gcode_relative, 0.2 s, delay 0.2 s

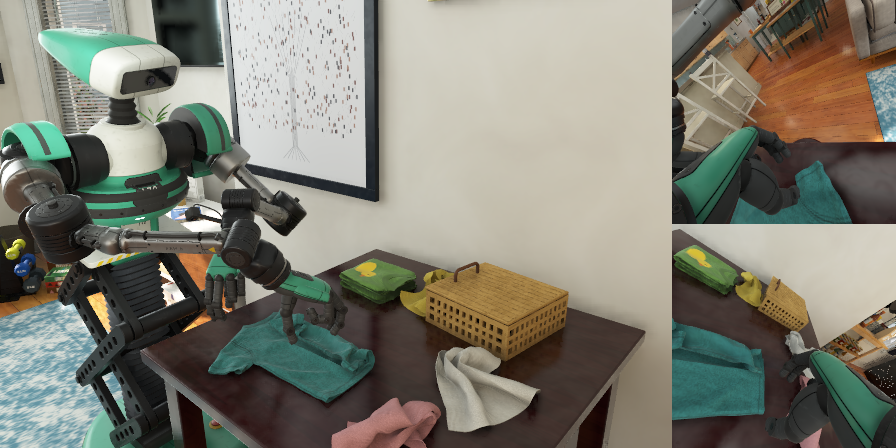R 675 -18 874, 4 3 -100, 45 89 5, 59, tips 15 10 125, 24 84 125, 6 84 125, -10 40 66, -21 39 59. L 466 -57 869, 2 -3 -100, -54 84 -4, 40, tips 15 -19 125, 24 -75 126, 6 -74 125, -10 -40 66, -22 -39 59. Camera 1264 -603 1352, -63 71 -32, 75 66 -3

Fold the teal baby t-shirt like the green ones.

T1 G91 G1 X0.2 Y0.2 Z-4.1 A0.1 B0.2 C0.3 S59.3
T2 G91 G1 X-0.4 Y0.3 Z-4.1 A0.0 B0.0 C0.0 S40.2
